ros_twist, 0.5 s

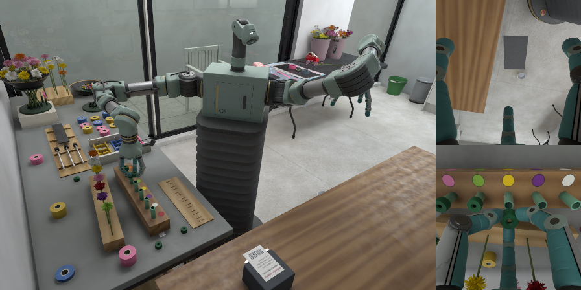R 402 -344 149, 0 0 -100, 96 26 0, 18, tips 0 -16 146, 16 10 146, -15 9 146. L 48 503 406, 0 0 -100, 0 -100 0, 142, tips 0 82 147, 71 -41 147, -71 -41 147. Base. Camera 1271 154 858, -85 -15 -51, -20 98 4

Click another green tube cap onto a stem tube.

right_twist: {linear: {x: -0.002, y: -0.001, z: -0.063}, angular: {x: 0.04, y: -0.03, z: 0.00}}
right_gripper: {position: 0.004}
right_thumb: {thumb_x: 0.000, thumb_y: -0.002, thumb_z: 0.002}
right_index: {index_x: -0.002, index_y: 0.002, index_z: 0.000}
right_middle: {middle_x: 0.000, middle_y: 0.000, middle_z: 0.000}
left_twist: {linear: {x: 0.000, y: -0.001, z: 0.000}, angular: {x: 0.00, y: 0.00, z: 0.00}}
left_gripper: {position: 0.142}
left_thumb: {thumb_x: 0.000, thumb_y: 0.000, thumb_z: 0.000}
left_index: {index_x: 0.000, index_y: 0.000, index_z: 0.000}
left_middle: {middle_x: 0.000, middle_y: 0.000, middle_z: 0.000}
cmd_vel: {linear: {x: 0.000, y: 0.000}, angular: {z: 0.000}}
